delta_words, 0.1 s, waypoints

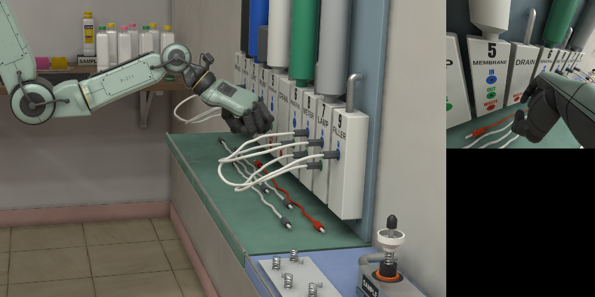R 82 441 1749, 34 90 27, 81 -14 -56, 8, tips 22 37 129, 24 76 130, 8 52 89, -13 48 79. Camera 552, 0 26 96, 100 -2 0

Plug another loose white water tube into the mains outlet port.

R left 12 down 15 away 31 tipaway 1 ccw 14 tipleft 2 close 1t501500500i500499500m500500500r500500500
